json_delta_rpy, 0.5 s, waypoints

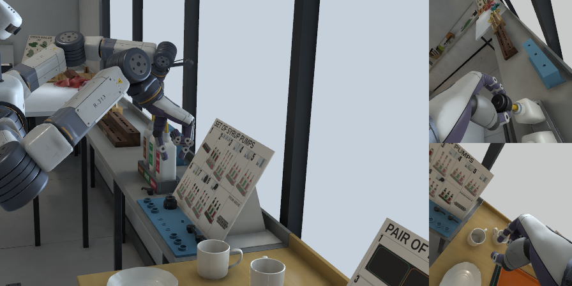R 419 -424 313, 0 1 -100, 100 0 0, 11, tips 15 28 124, 15 65 125, 7 43 74, -10 40 66, -22 39 59. L 601 384 258, -6 2 -100, 12 -99 -2, 32, tips 15 -24 124, 24 -70 125, 6 -72 125, -10 -42 56, -22 -42 51. Base. Camera 37 -1600 659, 36 90 -25, 93 -37 4

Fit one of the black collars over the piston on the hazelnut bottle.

{"right": {"position": {"x": 0.5, "y": -0.4, "z": -0.2}, "thumb": {"thumb_x": 0.0, "thumb_y": -0.5, "thumb_z": 0.0}, "index": {"index_x": -0.1, "index_y": -0.3, "index_z": 0.0}, "middle": {"middle_x": -0.1, "middle_y": 0.1, "middle_z": -0.2}, "little": {"little_x": 0.2, "little_y": 0.0, "little_z": 0.1}}, "left": {"position": {"x": -1.6, "y": -0.8, "z": 9.1}, "rotation": {"roll": -1.1, "pitch": -3.7, "yaw": 0.0}, "grip": 0.18, "thumb": {"thumb_x": 1.0, "thumb_y": -23.0, "thumb_z": -7.0}, "index": {"index_x": -0.8, "index_y": 9.3, "index_z": -2.1}, "middle": {"middle_x": 0.0, "middle_y": 13.0, "middle_z": -4.0}, "ring": {"ring_x": -0.1, "ring_y": -1.6, "ring_z": -0.6}, "little": {"little_x": 0.3, "little_y": -0.1, "little_z": -0.2}}, "base": {"forward": 0.0, "left": -0.1, "turn_left": 0.0}}
